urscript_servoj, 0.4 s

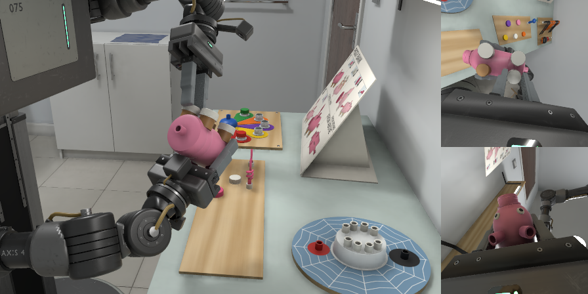R joints 26 22 -17 88 -45 38 36, 571 -103 999, 23 88 42, -97 25 1, 65. L joints 101 8 -87 94 -53 0 -7, 544 -130 1076, 20 -65 -73, -20 -76 62, 29. Torso joints 699. Camera 832 -777 1305, -32 86 -40, 94 35 1
servoj([0.4532, 0.3910, -0.2999, 1.5352, -0.7798, 0.6565, 0.6280]) # right
rq_move(105) # right
servoj([1.7705, 0.1447, -1.5099, 1.6355, -0.9225, 0.0053, -0.1302]) # left
rq_move(188) # left
set_torso([0.699])

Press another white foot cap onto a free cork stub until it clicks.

servoj([0.4682, 0.4034, -0.2947, 1.6088, -0.7918, 0.5239, 0.6974]) # right
rq_move(127) # right
servoj([1.7486, 0.1234, -1.5205, 1.6229, -0.9106, -0.0057, -0.1409]) # left
rq_move(255) # left
